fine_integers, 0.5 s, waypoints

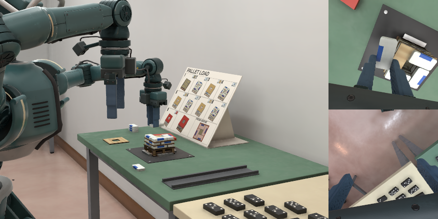R 353 -221 272, 0 0 -100, 0 100 0, 110. L 391 426 98, 0 1 -100, 64 -77 -1, 25. Base. Camera 508 -1239 456, -5 98 -18, 100 5 0
35333,-22088,27153,-2,-31413,-11,11000,39109,42620,9846,-29480,-10663,-23,2461,0,0,0

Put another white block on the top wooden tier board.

35314,-22085,27216,-2,-31412,-3,11000,40230,39473,9302,-30344,-7984,24,1560,3,-17,-1
